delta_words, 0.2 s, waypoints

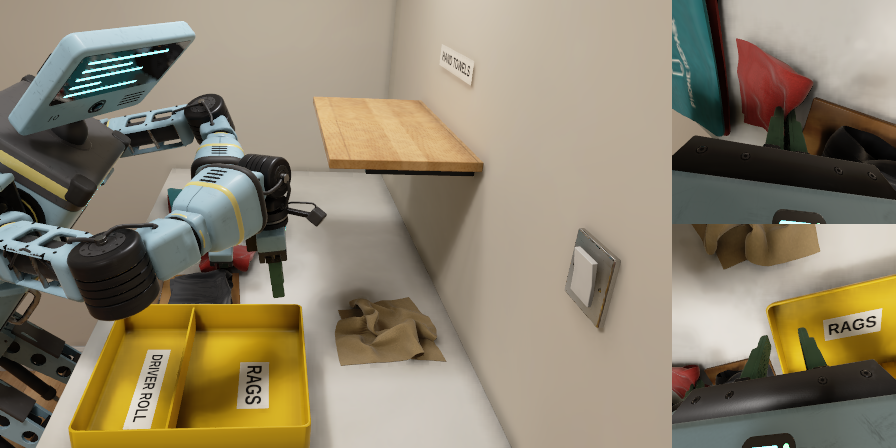R -75 544 967, 13 99 2, 10 1 -99, 39. L -216 632 1217, -6 84 55, 9 55 -83, 4. Base. Camera 661, 2 40 92, 100 -5 0

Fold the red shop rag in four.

R right 0 L up 1 away 1 open 14 B500500500
